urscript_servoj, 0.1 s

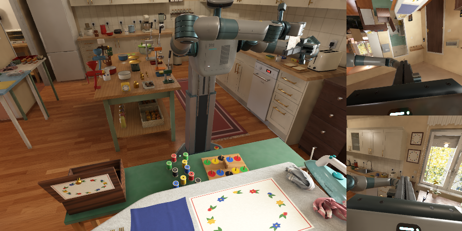R joints 113 17 -99 99 30 31 -100, 465 236 1498, -34 94 0, 94 34 0, 2. L joints 39 71 -25 134 127 -26 146, 491 165 1385, 35 -94 0, 94 35 0, 2. Torso joints 845. Base. Camera 1242 -607 1633, -82 21 -54, 27 96 -3
servoj([1.9683, 0.2977, -1.7227, 1.7363, 0.5291, 0.5326, -1.7537]) # right
rq_move(251) # right
servoj([0.6870, 1.2452, -0.4312, 2.3462, 2.2200, -0.4517, 2.5513]) # left
rq_move(251) # left
set_torso([0.845])
set_base([0.000, 0.000, 0.0000])

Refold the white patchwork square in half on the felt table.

servoj([1.9703, 0.2965, -1.7232, 1.7348, 0.5292, 0.5333, -1.7518]) # right
rq_move(255) # right
servoj([0.6821, 1.2432, -0.4335, 2.3465, 2.2178, -0.4505, 2.5482]) # left
rq_move(221) # left
